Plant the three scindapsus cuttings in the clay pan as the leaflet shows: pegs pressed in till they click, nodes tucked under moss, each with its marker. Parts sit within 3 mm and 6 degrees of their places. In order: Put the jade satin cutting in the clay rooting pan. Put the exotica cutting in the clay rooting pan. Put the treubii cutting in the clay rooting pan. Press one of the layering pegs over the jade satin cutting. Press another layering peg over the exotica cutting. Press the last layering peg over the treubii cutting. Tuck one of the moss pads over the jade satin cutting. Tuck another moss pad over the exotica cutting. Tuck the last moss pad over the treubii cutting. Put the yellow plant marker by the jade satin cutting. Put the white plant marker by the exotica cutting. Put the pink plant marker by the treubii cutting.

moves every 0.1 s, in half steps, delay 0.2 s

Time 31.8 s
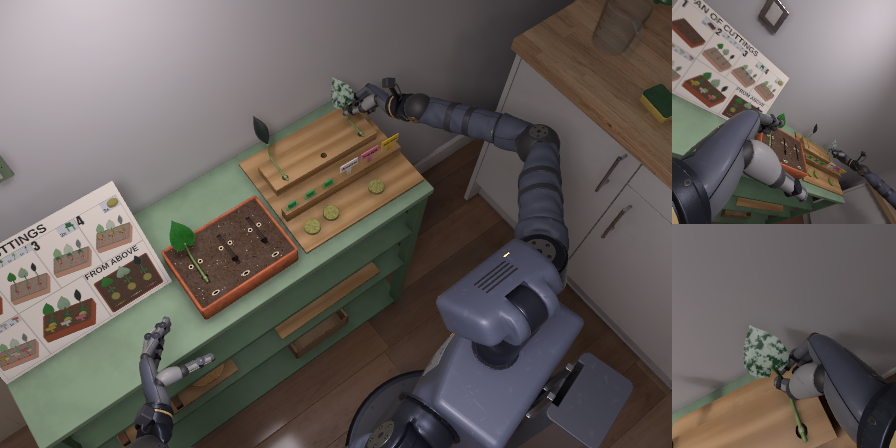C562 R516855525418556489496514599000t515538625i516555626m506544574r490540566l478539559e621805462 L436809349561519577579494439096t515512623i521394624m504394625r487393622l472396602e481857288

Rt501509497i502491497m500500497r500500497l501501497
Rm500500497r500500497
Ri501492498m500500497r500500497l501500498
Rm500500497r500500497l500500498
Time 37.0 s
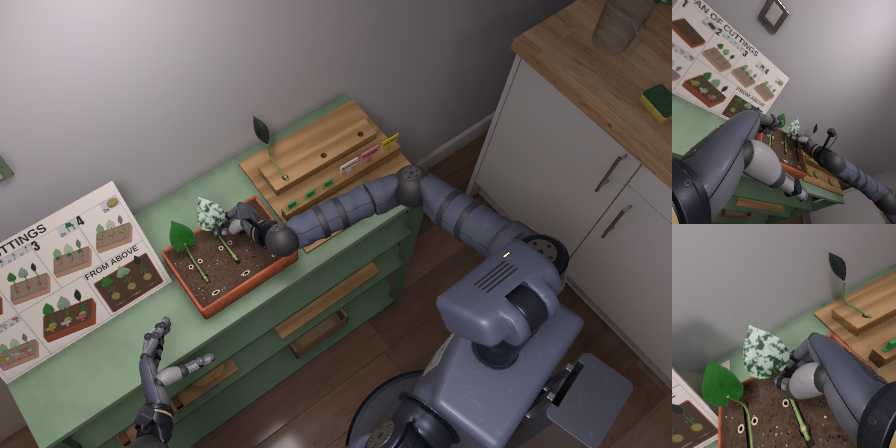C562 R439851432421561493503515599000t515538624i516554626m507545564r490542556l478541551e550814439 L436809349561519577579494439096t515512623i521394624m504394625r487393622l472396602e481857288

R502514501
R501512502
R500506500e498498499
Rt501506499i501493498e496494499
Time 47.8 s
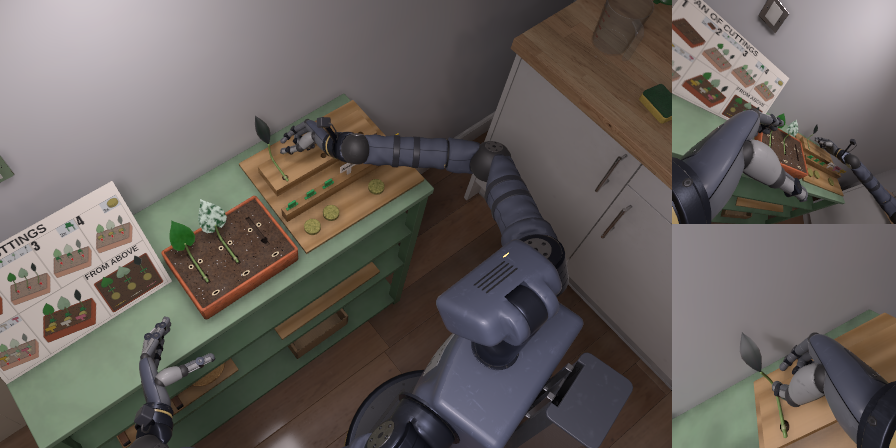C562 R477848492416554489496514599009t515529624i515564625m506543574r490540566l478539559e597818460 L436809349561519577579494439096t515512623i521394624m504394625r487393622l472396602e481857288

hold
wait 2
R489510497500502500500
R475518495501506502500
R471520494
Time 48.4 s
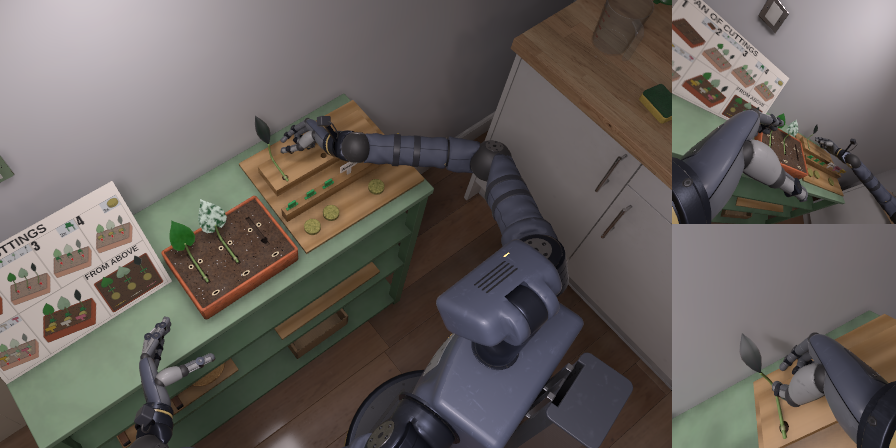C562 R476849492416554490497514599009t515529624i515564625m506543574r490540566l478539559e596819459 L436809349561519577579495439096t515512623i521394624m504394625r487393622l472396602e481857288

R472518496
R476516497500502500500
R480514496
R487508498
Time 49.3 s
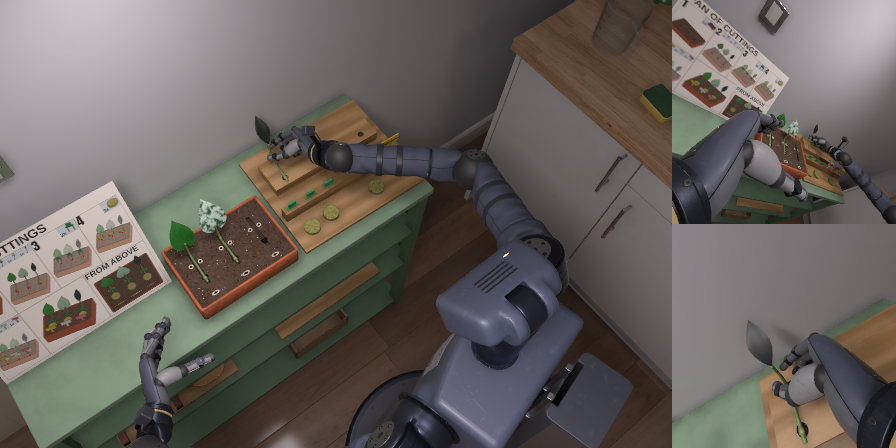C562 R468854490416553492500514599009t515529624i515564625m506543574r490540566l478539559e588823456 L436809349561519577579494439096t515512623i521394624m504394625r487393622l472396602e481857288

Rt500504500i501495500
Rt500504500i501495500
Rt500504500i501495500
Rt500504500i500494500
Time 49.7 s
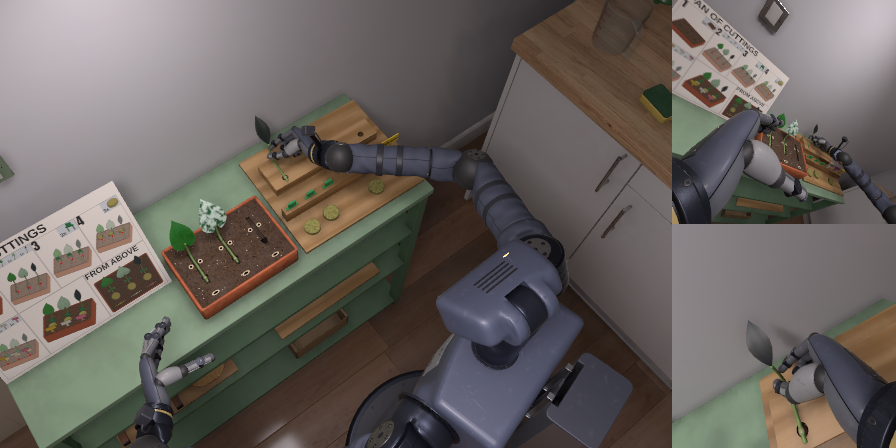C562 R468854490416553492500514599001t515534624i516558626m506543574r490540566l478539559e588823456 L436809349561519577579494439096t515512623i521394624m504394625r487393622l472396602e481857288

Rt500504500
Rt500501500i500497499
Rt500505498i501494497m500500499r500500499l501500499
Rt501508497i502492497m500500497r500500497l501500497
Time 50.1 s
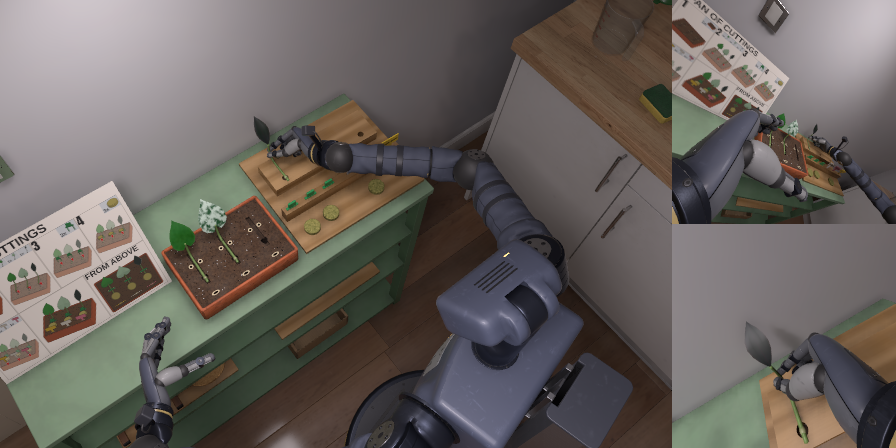C562 R468854491416553492500514599000t515537625i516554626m506543574r490540566l478539559e588823456 L436809349561519577579494439096t515512623i521394624m504394625r487393622l472396602e481857288

Ri501494497
Rt501510497i501496498m500500497r500500497
Rt500508497i500497498m500500497r500500497l500500498
Ri501497498m500500497l500500498
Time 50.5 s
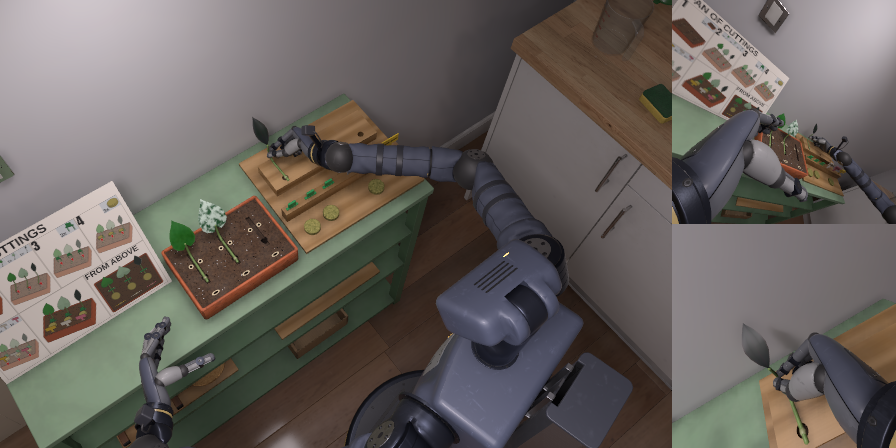C562 R468854491416553492500514599000t515536625i517551625m506543572r490540563l479539557e588823456 L436809349561519577579494439096t515512623i521394624m504394625r487393622l472396602e481857288

R502498499t500505498i500500499m500500497r500500497l500500498
R502484499i500500499m500500497r500501498l500501498
R502466499t501506498i500499499l500501499
R500452500i500499499m500501500
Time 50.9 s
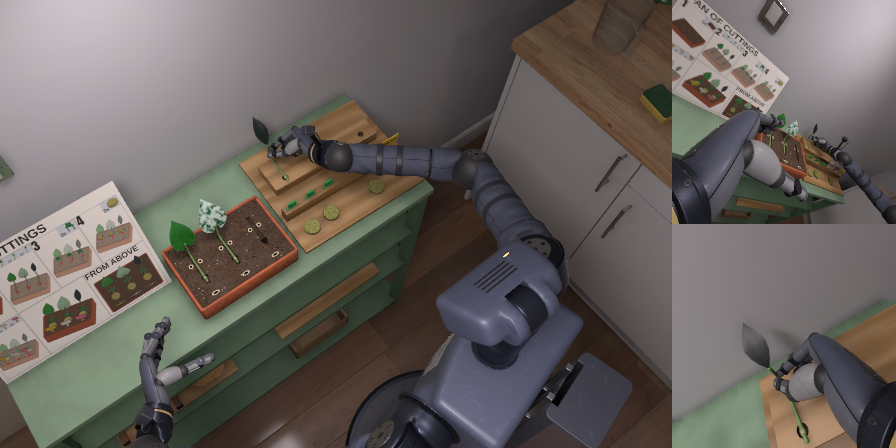C562 R468854491416553492500514599000t515536624i517551625m506543568r490540560l479539555e588823456 L436809349561519577579494439096t515512623i521394624m504394625r487393622l472396602e481857288

R499448498e499474509
R496454487e498476507
R493462469499500498500e493482504
R486474441497500497500
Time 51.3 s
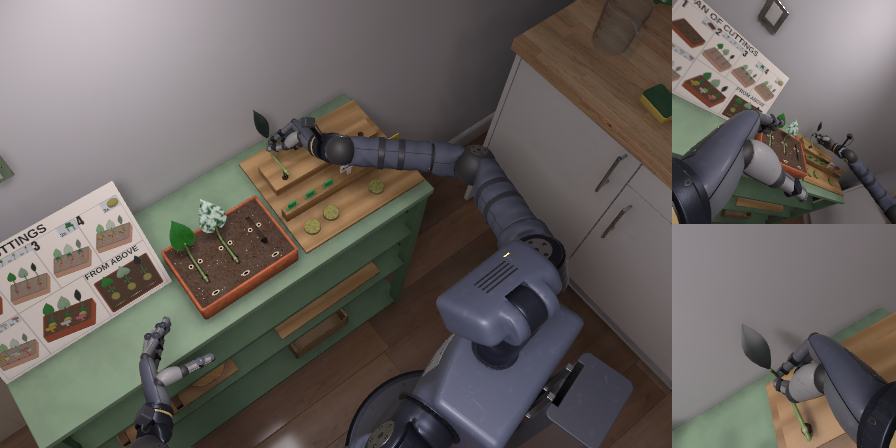C562 R468845490416553492500514599000t515535624i517551625m506544567r490541559l479540554e588819458 L436809349561519577579494439096t515512623i521394624m504394625r487393622l472396602e481857288

R481480418497500497500
R483490403497500497500t501507498i500499499r500500501l500500501
R486496400496502495500i500499499e469506488
R484502400496502495500i500499499e465502488
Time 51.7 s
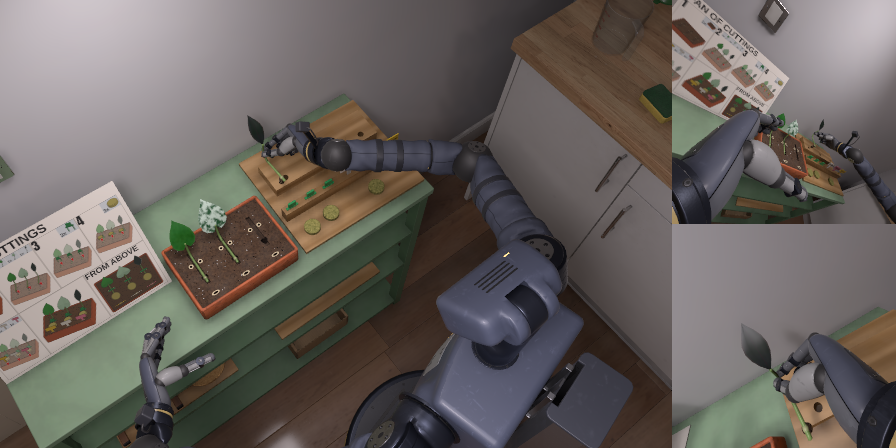C562 R465839476417555492500516599000t515535624i517551625m506544567r490541559l479540554e584818457 L436809349561519577579494439096t515512623i521394624m504394625r487393622l472396602e481857288

R481504403496500495500t501508498i500499499m500500499r499501500
R476510415496500495500t502509498i501498499r499501499l500500499
R471512432495500497500i500498499
R473512452m500500499r500500499
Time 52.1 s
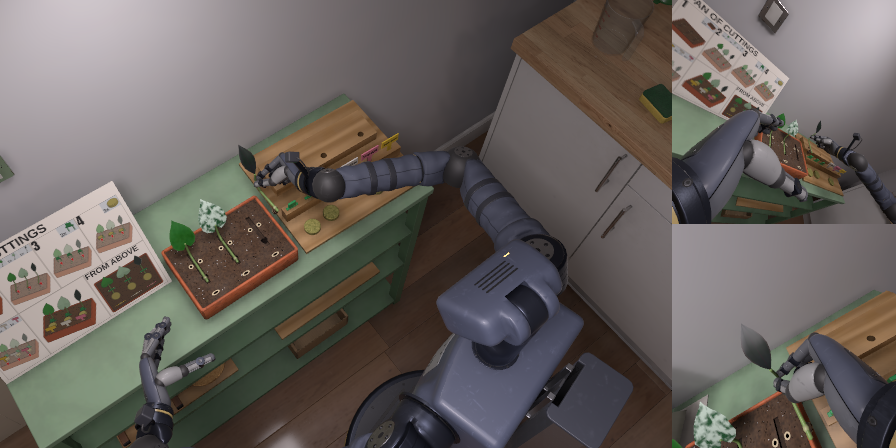C562 R462839457418557491502518598000t515535624i517551625m506544567r490541560l478540555e578819455 L436809349561519577579494439096t515512623i521394624m504394625r487393622l472396602e481857288

R480508470499500498500t502506498i500500499
R491506486499500498500i500500499m500500501
Ri500500499r500500501l501500501
Ri500500499
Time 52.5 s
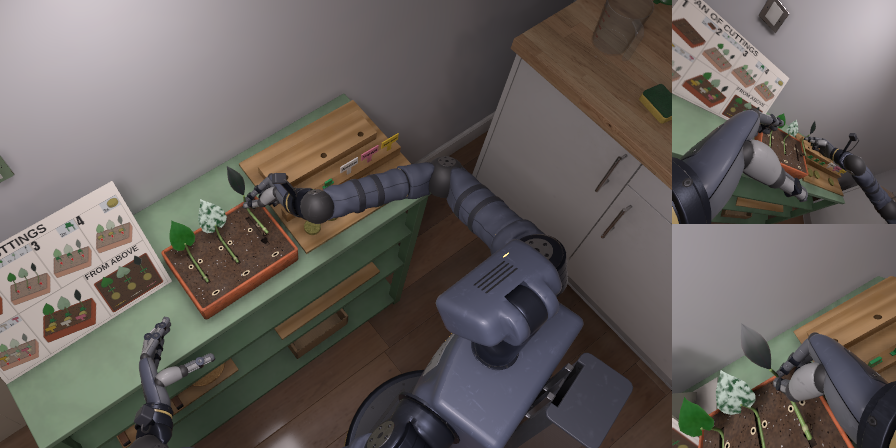C562 R456842445419558490502520598000t515536624i517551625m506544566r490542559l478540554e570821450 L436809349561519577579494439096t515512623i521394624m504394625r487393622l472396602e481857288

hold
hold
R500510500500504494500e491492499
R498522501501506489500
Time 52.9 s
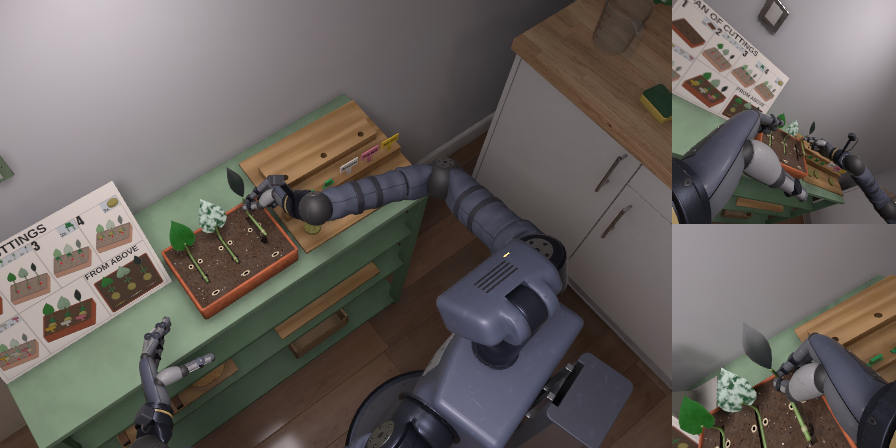C562 R456842445420558490502520598000t515535624i517551625m506544567r490542560l479540554e569822450 L436809349561519577579494439096t515512623i521394624m504394625r487393622l472396602e481857288

R498526499501504491500
R500528500
R502524499
R502520499
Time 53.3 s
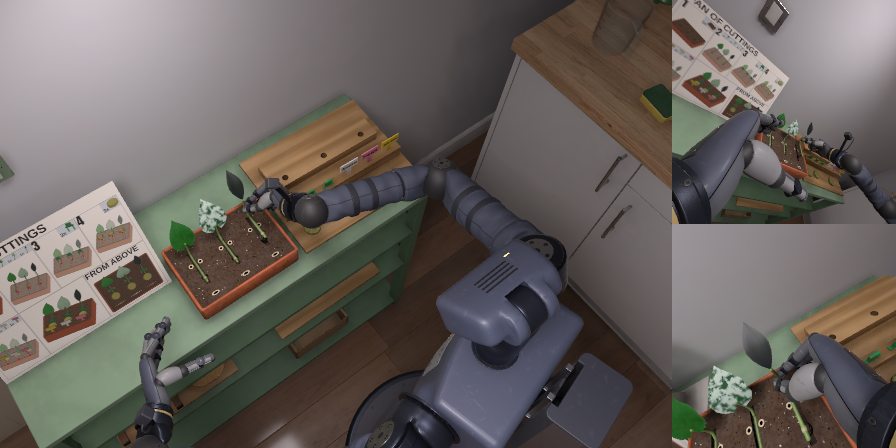C562 R456846445423563492506519598000t515535624i517551625m506544567r490542560l479540555e567821449 L436809349561519577579494439096t515512623i521394624m504394625r487393622l472396602e481857288

R500512500
hold
hold
hold
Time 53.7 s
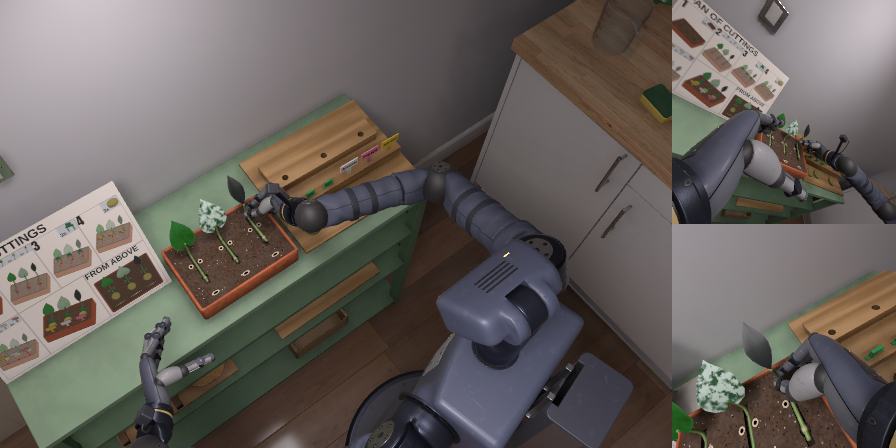C562 R456850445423563492506519598000t515535624i517551625m506544567r490542560l479540555e567823448 L436809349561519577579494439096t515512623i521394624m504394625r487393622l472396602e481857288

hold
R502506499
R502512499
R502514499
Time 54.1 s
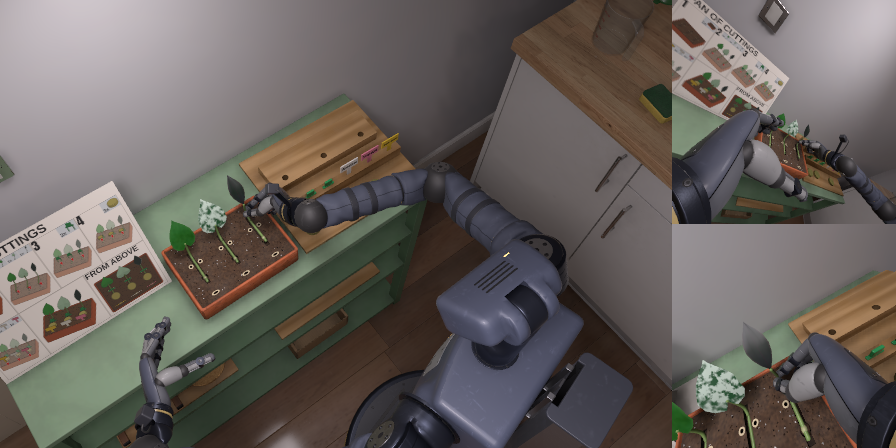C562 R456850445423563493506519598000t515535624i517551625m506544567r490542560l479540555e567823448 L436809349561519577579494439096t515512623i521394624m504394625r487393622l472396602e481857288

R500512500
R500508500
Rt501505499
Rt500502500
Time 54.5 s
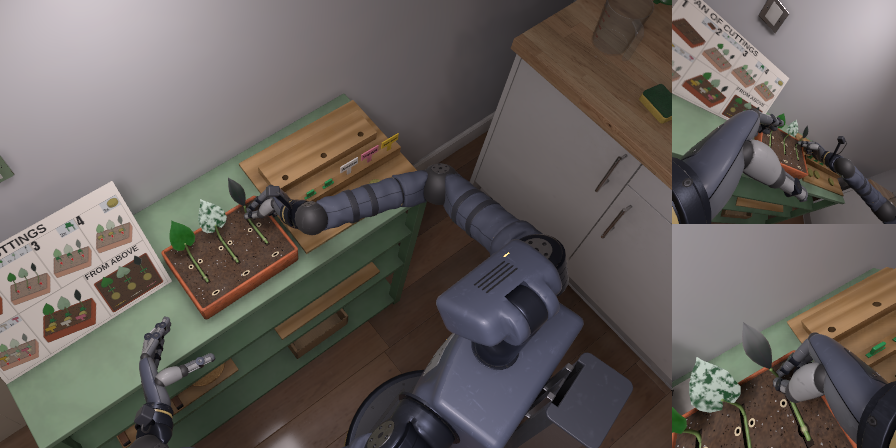C562 R456853445423563493506519598000t515535624i517551625m506544567r490542560l479540555e568825448 L436809349561519577579494439096t515512623i521394624m504394625r487393622l472396602e481857288

Rt500499500i500501500
Rt500498500i499503501
Rt500497499i499505501
Rt500497499i499506501
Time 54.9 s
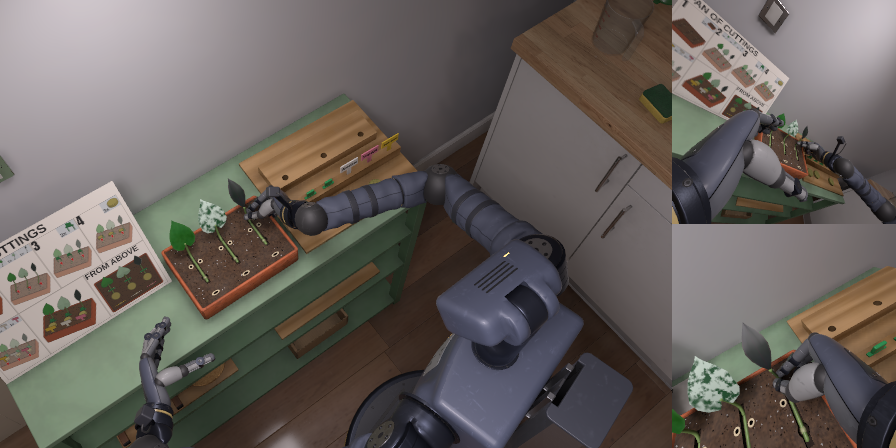C562 R456853445423563493506519598000t515533625i517550625m506544567r490542560l479540555e568825448 L436809349561519577579494439096t515512623i521394624m504394625r487393622l472396602e481857288

Rt500491500i498515501m500499503r500500502l500500502
Rt500494500i498516501m500499505
Rt500498500m500500505r500500503
Rt500503500i500502498m500500502l500500502
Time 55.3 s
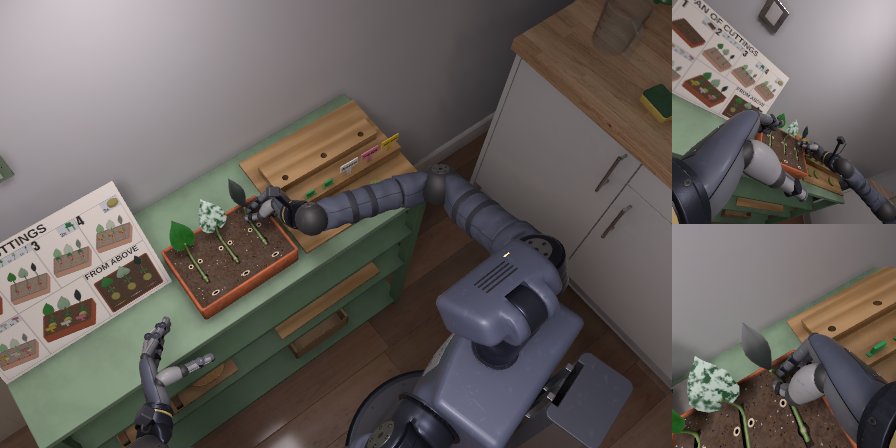C562 R456853445423563493506519598008t515528624i515559627m506544569r490542561l478540555e568825448 L436809349561519577579494439096t515512623i521394624m504394625r487393622l472396602e481857288

Ri500498499m500500502r500500502
Rr500500502
Rl500500501
Rm500500501r500499501
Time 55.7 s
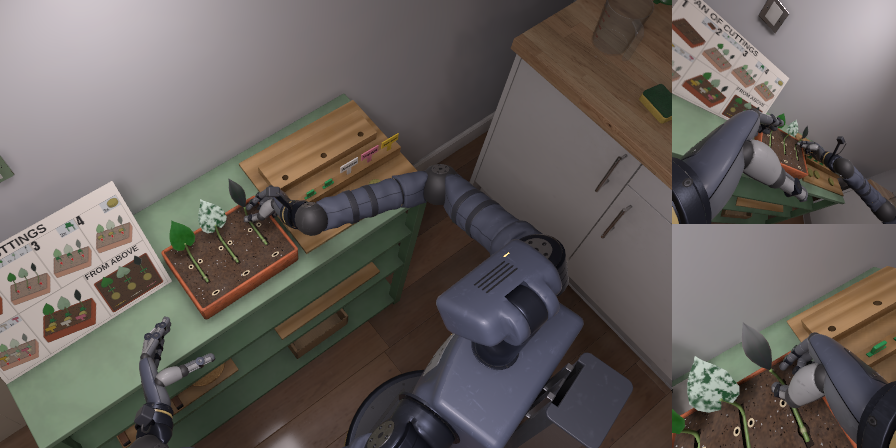C562 R456853445423563493506519598010t515528624i515564626m506544573r490542563l478540557e568825448 L436809349561519577579494439096t515512623i521394624m504394625r487393622l472396602e481857288

Rr500499501
R504498499l501499501
R515490502r500499501
R530482503e524488518
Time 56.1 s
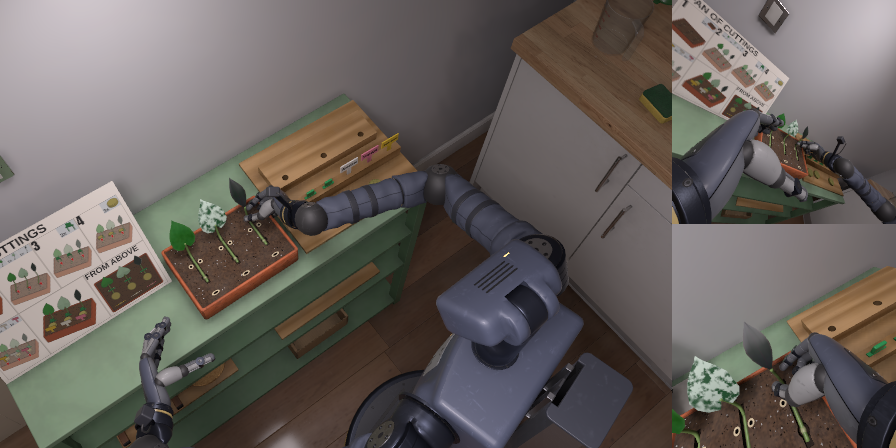C562 R456853445423563493506519598009t515529624i515564626m506543574r490541565l478540558e568825448 L436809349561519577579494439096t515512623i521394624m504394625r487393622l472396602e481857288

R541476504
R544474506502498499500t500497500i500504500
R535480504508492498500t500493500i500507500
R522488504515486493500
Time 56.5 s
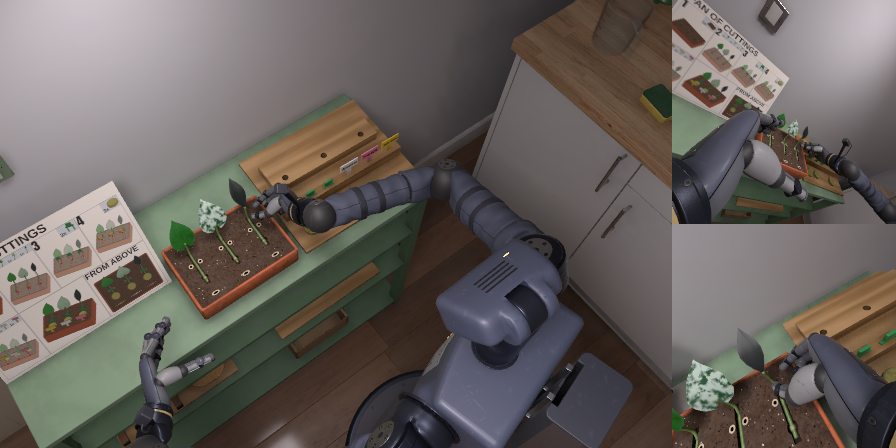C562 R462850445423563493506519598009t515529624i515564626m506543574r490540566l479539559e572823451 L436809349561519577579494439096t515512623i521394624m504394625r487393622l472396602e481856288

R513494500520482490500
R508498500524478489500
R508500500526476488500
R508498500526476490500e514478512
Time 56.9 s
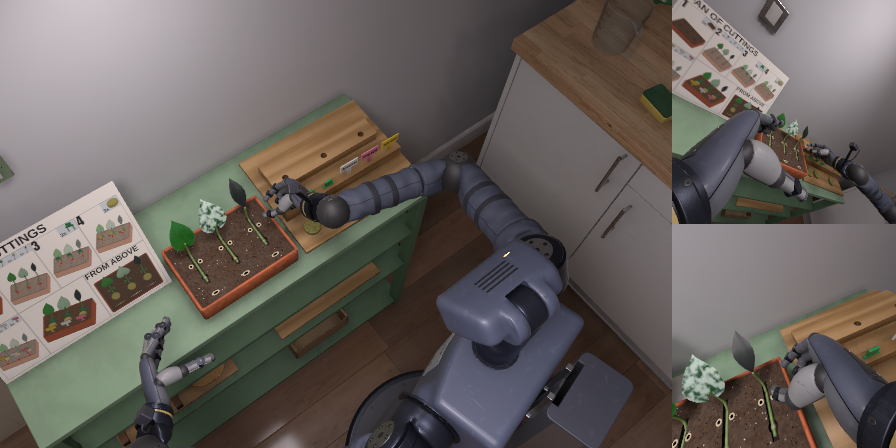C562 R468847446427568492496507600019t515523624i515571626m506544574r490540566l479539559e578820455 L436809349561519577579494439096t515512623i521394624m504394625r487393622l472396602e481856288

R508498500524476490500
R508500500524478489500
R508498500526478488500
R508498500526476488500
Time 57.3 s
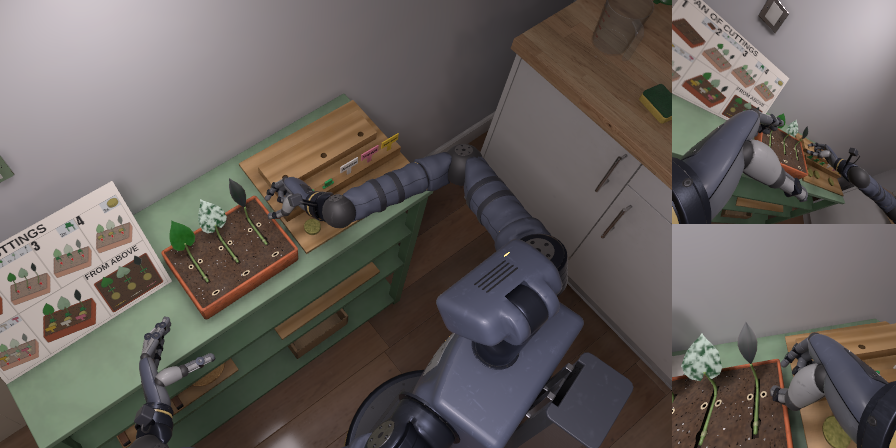C562 R470847446435575493478489597020t515522624i515571626m506544574r490540566l479539559e581816457 L436809349561519577579494439096t515512623i521394624m504394625r487393622l472396602e481856288

R508498500524476489500
R510500497524476490500
R510500497524476490500
R508498500526476488500e511476509
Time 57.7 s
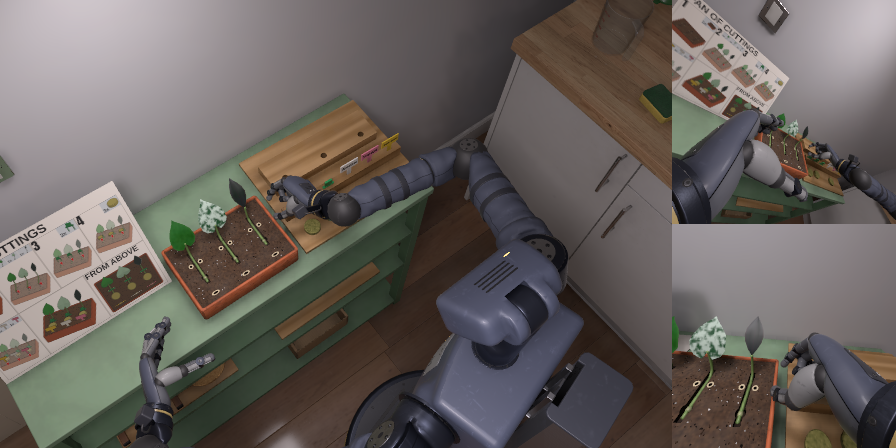C562 R472847446442581497462476589020t515522624i515571626m506544574r490540566l479539559e583813458 L436809349561519577579494439096t515512623i521394624m504394625r487393622l472396602e481856288

R508498500526478488500e509476508
R508500498524478489500e511480507
R508500498524476489500e512482507
R508498500526476490500e512480507
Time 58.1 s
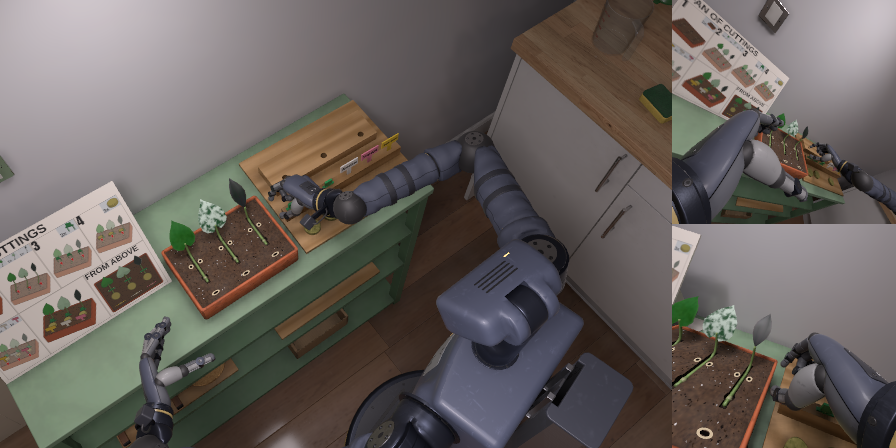C562 R474847446450586504443463573020t515522624i515571626m506544574r490540566l479539559e586808460 L436809349561519577579494439096t515512623i521394624m504394625r487393622l472396602e481857288

R510500499526476490500
R510500497524476489500
R510500497524476489500
R508500498524478489500
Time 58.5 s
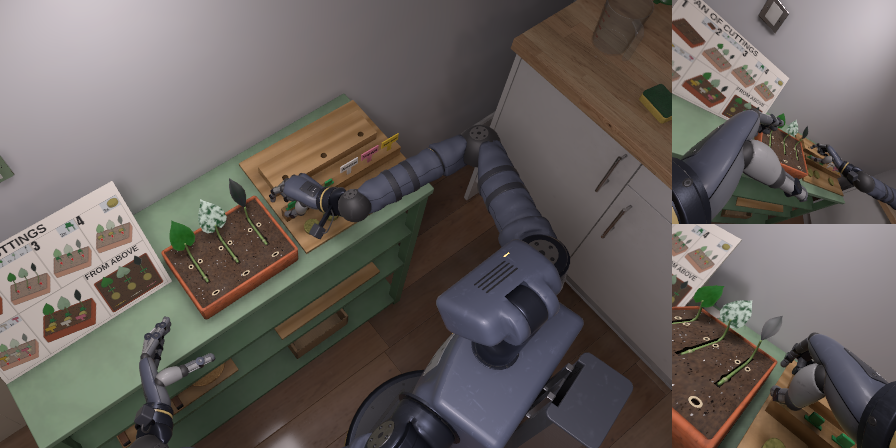C562 R476847446455588512429456556020t515522624i515571626m506544574r490540566l479539559e588805461 L436809349561519577579494439096t515512623i521394624m504394625r487393622l472396602e481857288

R508500498524478489500
R508500498526476488500
R510502497526476488500
R510500497524476490500e505472503
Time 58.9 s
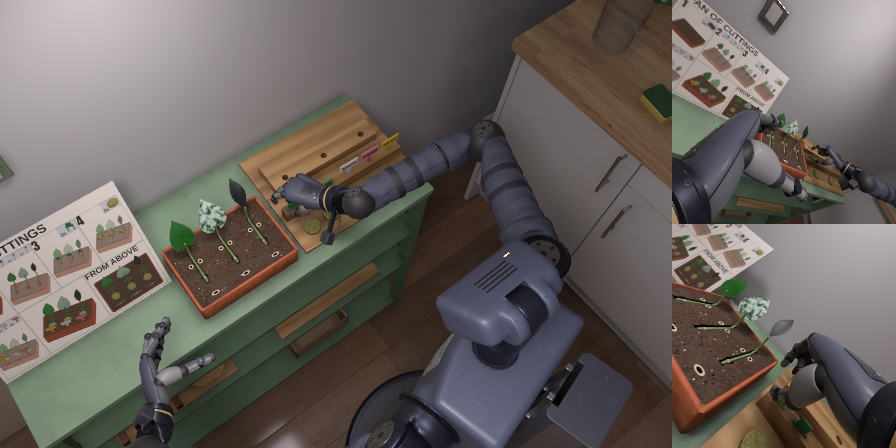C562 R478847446460589522416455531020t515522624i515571626m506544574r490540566l479539559e590800462 L436809349561519577579494439096t515512623i521394624m504394625r487393622l472396602e481857288

R510500499524476490500
R510500499526478488500
R510500499526478488500
R510500497524476489500
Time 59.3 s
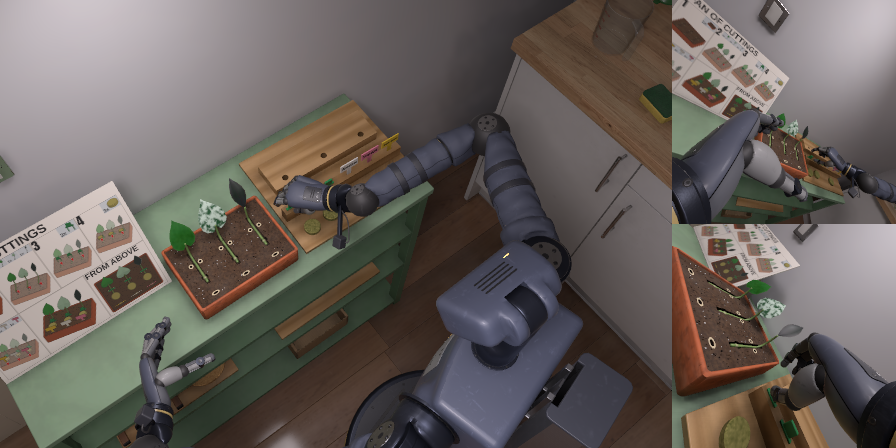C562 R480848446462587531410458509020t515522624i515571626m506544574r490540566l479539559e591796463 L436809349561519577579494439096t515512623i521394624m504394625r487393622l472396602e481857288

R510502497524476489500
R510502497524476489500
R510502497524476489500
R510500497526478488500
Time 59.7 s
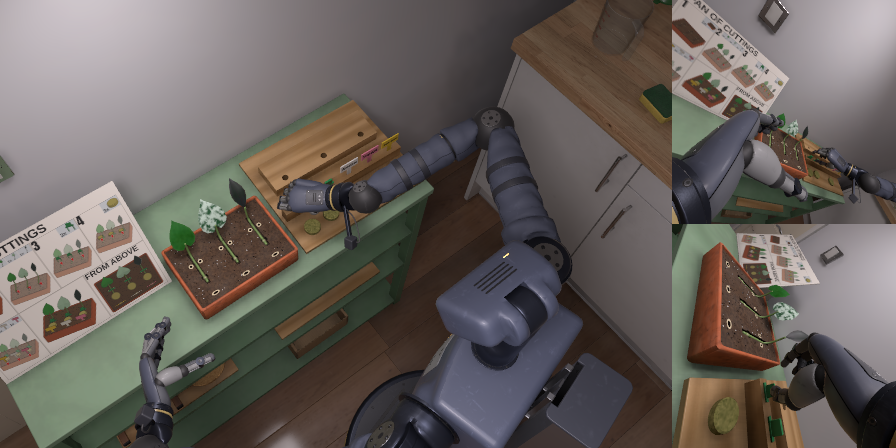C562 R482848445464583542407468483020t515522624i515571626m506544574r490540566l479539559e592790463 L436809349561519577579495439096t515512623i521394624m504394625r487393622l472396602e481857288

R510500497526478488500
R510500499524476490500e499464496
R512502498524476489500e499464496
R512502498526478488500e496466495
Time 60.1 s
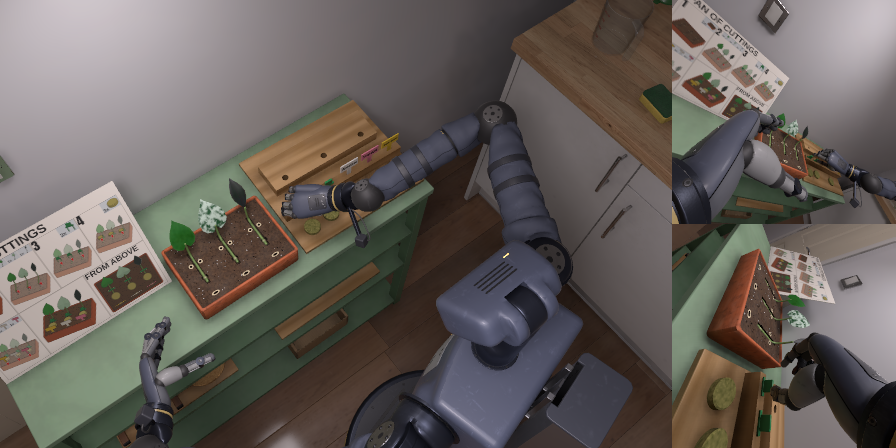C562 R484848445463577551410482462020t515522624i515571626m506544574r490540566l479539559e592783462 L436809349561519577579494439096t515512623i521394624m504394625r487393622l472396602e481857288

R510502499524478489500
R508502500520480490500
R504500499511488495500
hold
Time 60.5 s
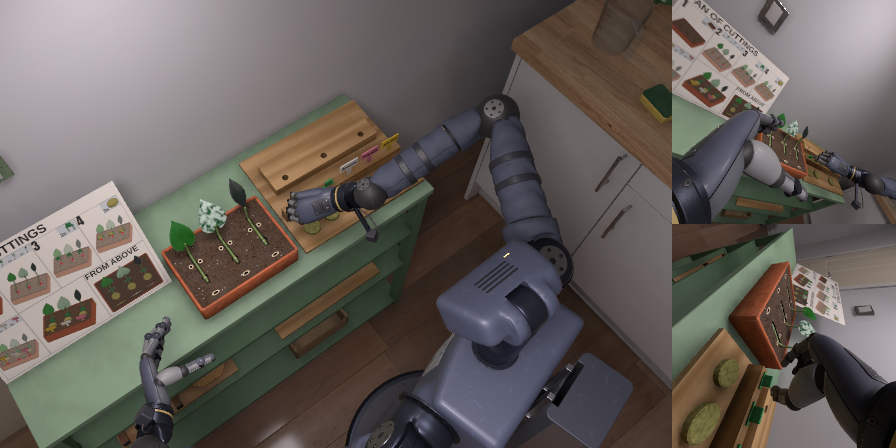C562 R486848445460571557416496446020t515522624i515571626m506544574r490540566l479539559e591778461 L436809349561519577579494439096t515512623i521394624m504394625r487393622l472396602e481857288

hold
hold
R500500500
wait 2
R494510508
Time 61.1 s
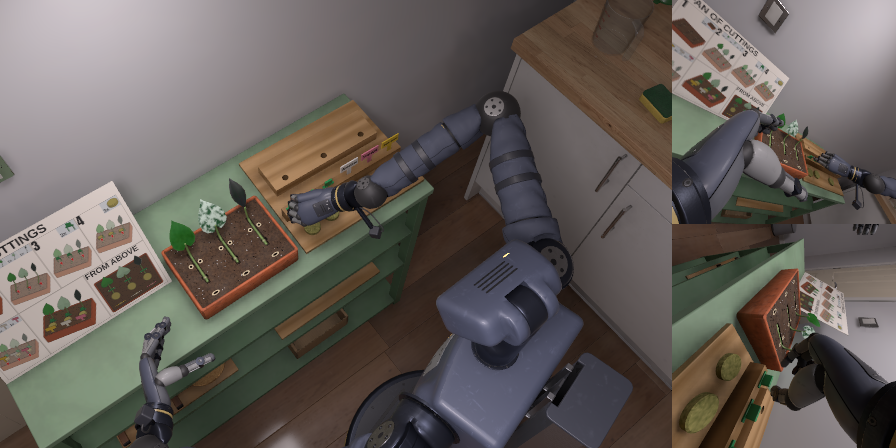C562 R487848445458570558419500442020t515522624i515571626m506544574r490540566l479539559e591776461 L436809349561519577579494439096t515512623i521394624m504394625r487393622l472396602e481857288

R487520519501502502500
R482528524
R482528524
R485524519
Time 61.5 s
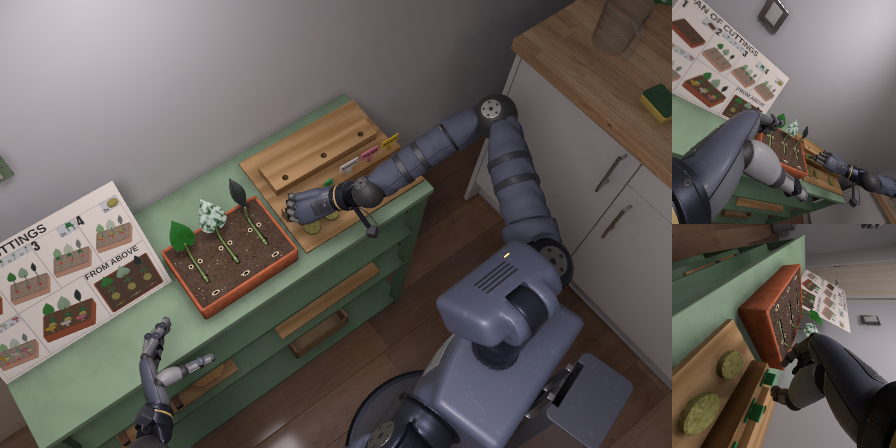C562 R485851448458569559418500442020t515522624i515571626m506544574r490540566l479539559e590778461 L436809349561519577579495439096t515512623i521394624m504394625r487393622l472396602e481857288

R490518514
R494510508
hold
hold
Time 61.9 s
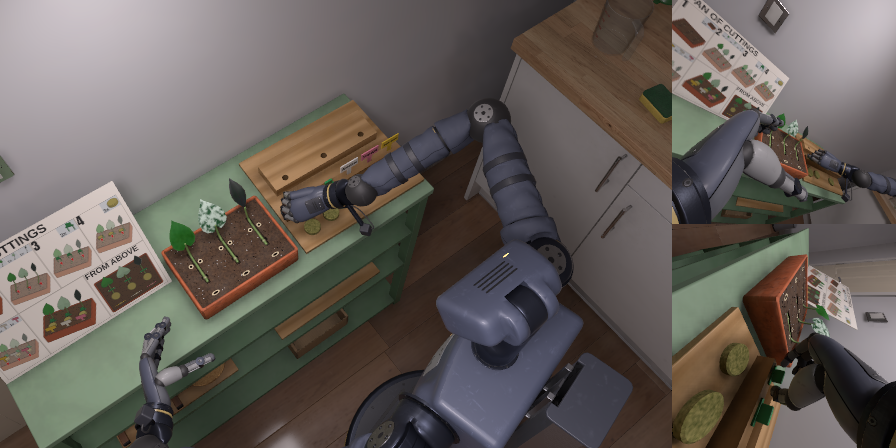C562 R482856452458569559418500442020t515522624i515571626m506544574r490540566l479539559e588782461 L436809349561519577579494439096t515512623i521394624m504394625r487393622l472396602e481857288

Rt500504500i500494499
Rt500505500
Rt500505500i500494500
Rt500504500i500496500
Rt500504500i500496500
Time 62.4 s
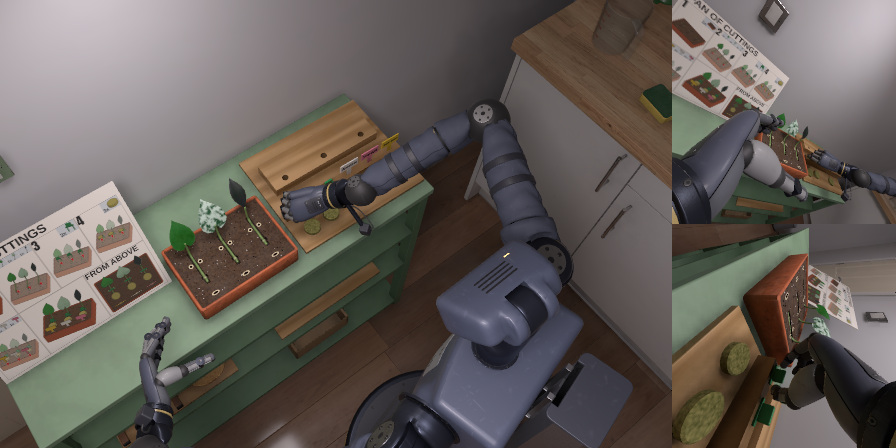C562 R482856452458569559418500442015t515525624i515567625m506543574r490540566l479539559e587783461 L436809349561519577579494439096t515512623i521394624m504394625r487393622l472396602e481857288

Rt500504500i500495500
Rt500499500i500499500
Rt501505498i501494498m500500499r500500499
Rt501511497i502489496m500500497r500500497l500500497
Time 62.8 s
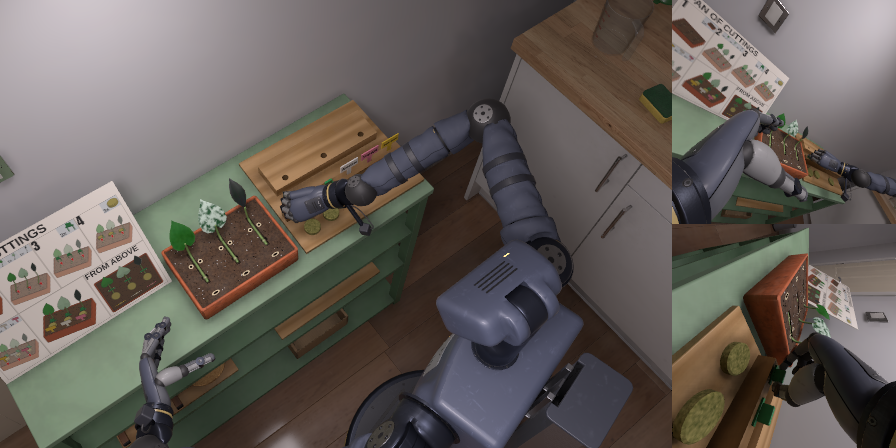C562 R482856452458569559418500442010t515529625i515563626m506543574r490540566l479539559e587783461 L436809349561519577579494439096t515512623i521394624m504394625r487393622l472396602e481857288

Rt502517495i503486495l501500497
Ri502487496m500500497r500500497
Ri502486496m500500497r500500497l501501498
Rm500500497l501500498
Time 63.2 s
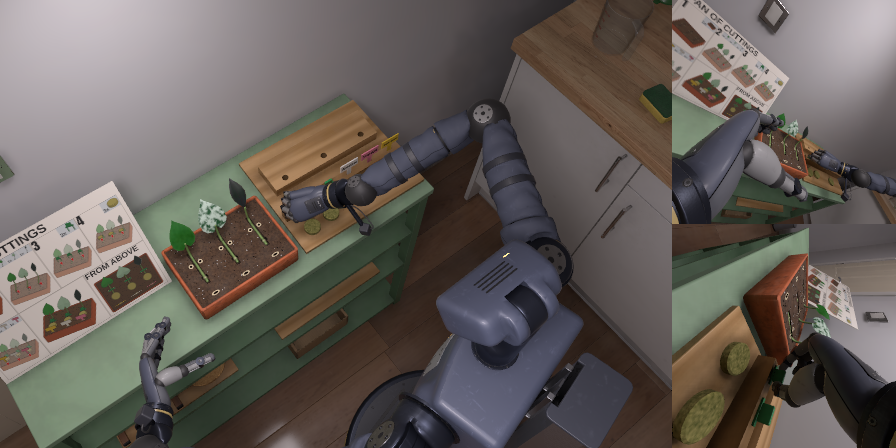C562 R482856452458569559418500442008t515529624i516562625m506544572r490540564l479539557e587783461 L436809349561519577579494439096t515512623i521394624m504394625r487393622l472396602e481857288

Rt501514496i502486495m500500497r500500497l500500498
Rm500500497r500500497l500500498
R500496500
R500482500m500500497r500501497l500501498
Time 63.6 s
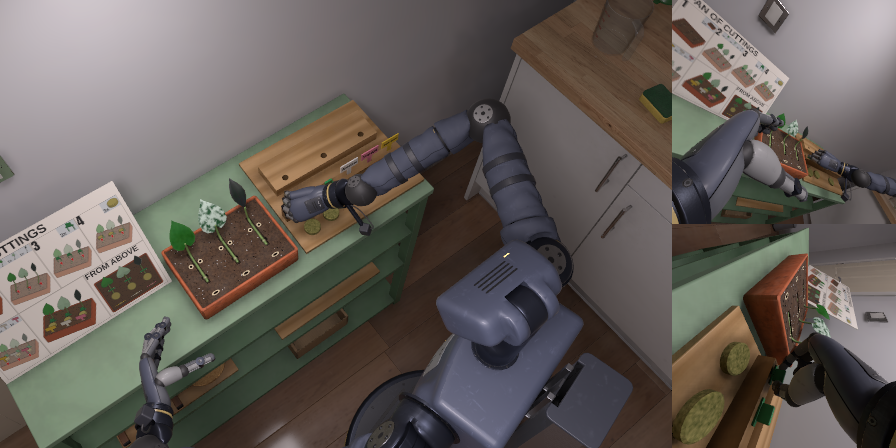C562 R482856452458569559418500442007t515530624i516562625m507544569r490540561l479540555e587783461 L436809349561519577579494439096t515512623i521394624m504394625r487393622l472396602e481857288

R500464500
R497450497m500500497l500501498
R489444493
R468448476t502515496m500501498r500501499l500501499e464448478
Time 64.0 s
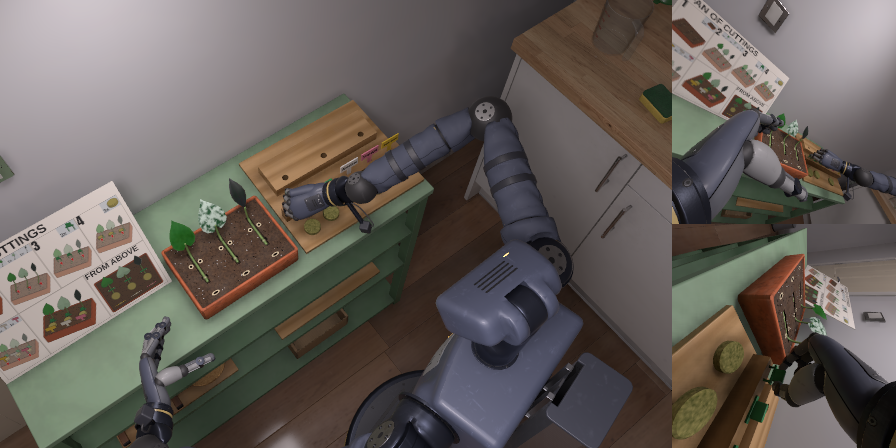C562 R482852452458569559418500442008t515530624i516561625m507544565r490541557l479540552e588780461 L436809349561519577579494439096t515512623i521394624m504394625r487393622l472396602e481857288

R443458457
R425466446
R417474442r499502499
R417482440
